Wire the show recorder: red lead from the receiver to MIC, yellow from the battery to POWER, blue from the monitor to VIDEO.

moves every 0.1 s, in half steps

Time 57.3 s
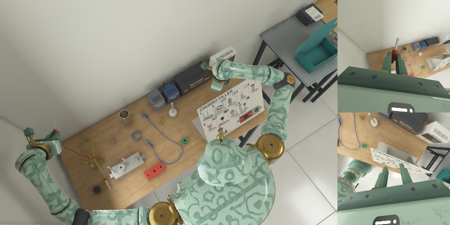C568 R541801404498599515536487592032e609771391 L373755334495570572600499507013e402770252

L501440506509494501500
L502444504508494503500
L500452503508494503500
L500464503506496502500
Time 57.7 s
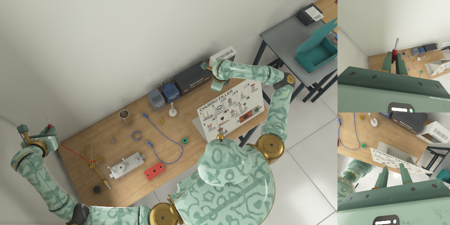C568 R541801404498599515536487592032e609771391 L373744335491565575599500512013e402765255

L502474501504498501500
hold
hold
hold
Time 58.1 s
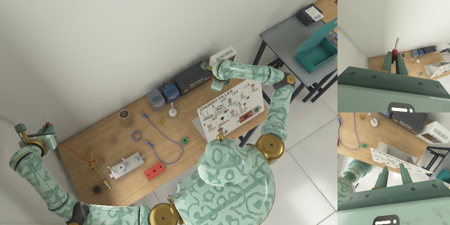C568 R541801404498599515536487592032e609771391 L373740335490564576599500513013e402763256

hold
L500498500
hold
hold
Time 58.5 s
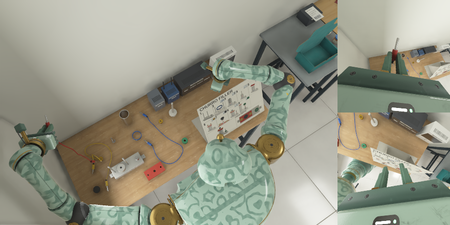C568 R541801404498599515536487592032e609771391 L373740335490564576599500513013e402763257

hold
hold
hold
hold
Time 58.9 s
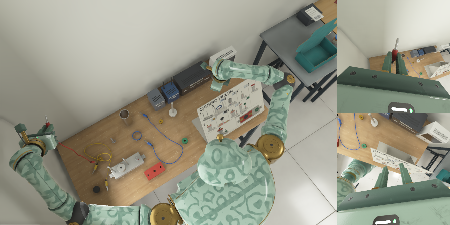C568 R541801404498599515536487592032e609771391 L373740335490564576599500513013e402763257

hold
hold
hold
hold
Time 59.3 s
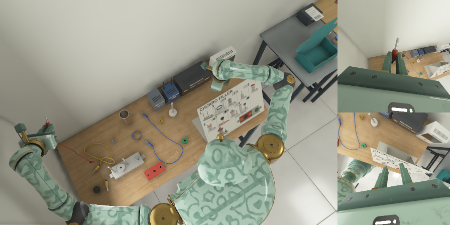C568 R541801404498599515536487592032e609771391 L373740335490564576599500513013e402763257

hold
hold
hold
hold
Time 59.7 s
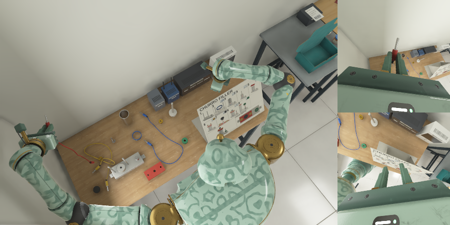C568 R541801404498599515536487592032e609771391 L373740335490564576599500513013e402763257

hold
hold
L504500501
L509500504
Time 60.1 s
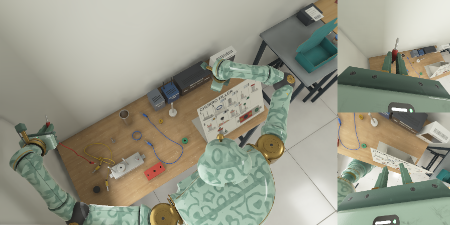C568 R541801404498599515536487592032e609771391 L373740335490564576599500513013e402763257

R500500503 L519498508
R499500509502502501500 L528498515
R497500518 L538498522
R496500526502504504500 L546500528
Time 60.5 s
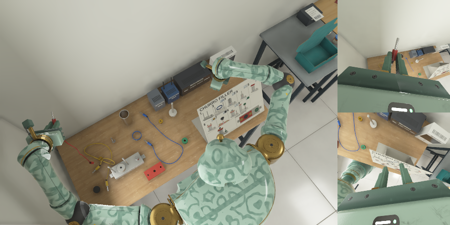C568 R540801407498599516537486592032e609772392 L380740339490564576599500513013e402764257

R492504536501506506500 L557500534
R487510542501506508500 L566498538
R484520550502508511500 L578498546
R480530555503512512500 L585498549e505496538
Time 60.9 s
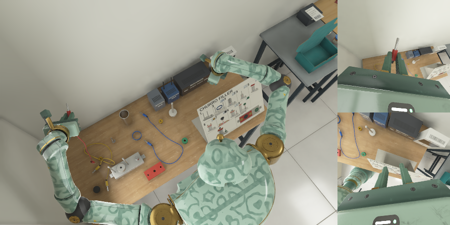C568 R537804416492598516543488589032e607776392 L394740348490564576599500513013e402763261

R476540557505512513500 L597500557e508492550
R471548553507512515500 L605500563e512486558
R471554551508514516500 L616498568e518478567
R470558545508514516500e481560492 L627498574e523476578
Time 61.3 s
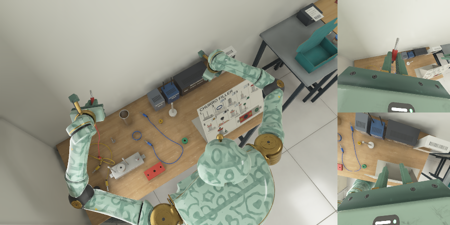C568 R531814427485597521553490584032e603786392 L416740362490564576599500513013e405761273

R471562541508514516500 L634498577e534472586
R470566535507514515500 L636500581e545468591
R469568532508512513500 L638504582e556468594
R469568529508512513500 L636510581e566474597
